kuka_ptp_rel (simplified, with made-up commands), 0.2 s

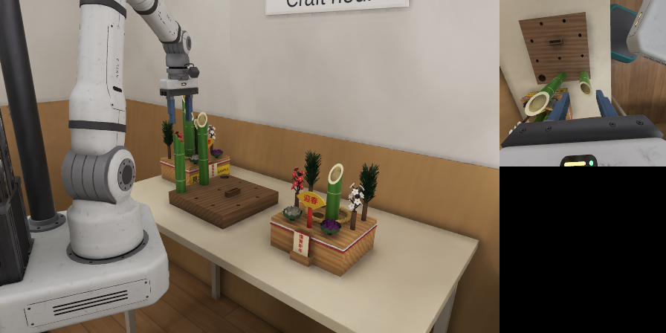R joints -56 9 108 0 63 -57, 307 368 293, 0 -1 -100, -92 -40 0, 50. Torso joints 433. Base. Camera 69 -748 507, 37 87 -31, 92 -39 1

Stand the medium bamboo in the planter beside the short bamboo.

PTP_REL {A1 -0.98, A2 1.15, A3 1.26, A4 -0.17, A5 -2.32, A6 0.58}
